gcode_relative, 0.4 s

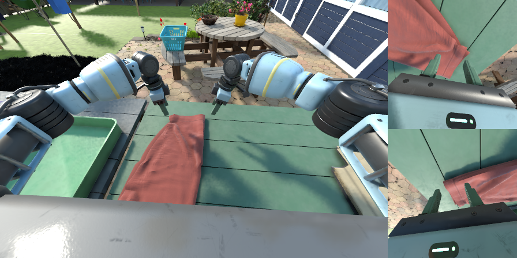R 631 -68 924, 3 25 -97, -99 12 0, 57. L 612 159 925, 2 -16 -99, 98 22 -1, 55. Base. Head 3 52. Camera 172 4 1342, 61 3 -79, 5 -100 0

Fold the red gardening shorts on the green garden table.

T1 G91 G1 X8.5 Y34.4 Z-26.4 A1.8 B-0.2 C3.2 S54.0
T2 G91 G1 X21.9 Y-11.6 Z-26.1 A-0.6 B0.0 C-8.7 S54.8
